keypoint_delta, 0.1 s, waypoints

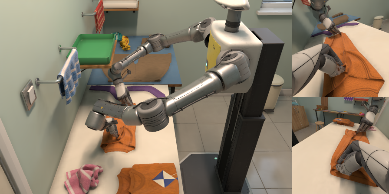R -99 960 1316, 47 88 -1, -3 0 -100, 0, tips 17 41 133, 18 58 133, 7 49 68, -11 47 60. L -165 948 1016, 31 95 1, 4 0 -100, 0, tips 17 -43 134, 18 -59 135, 7 -49 68, -11 -47 61. Base. Camera 984, 0 57 82, 100 1 0

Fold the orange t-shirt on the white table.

R501500501498502503498502494t500509497i501492497m500500500r500499500 L499501498500500500500500500t500495499i500504499m500501502r500501501 B500500500
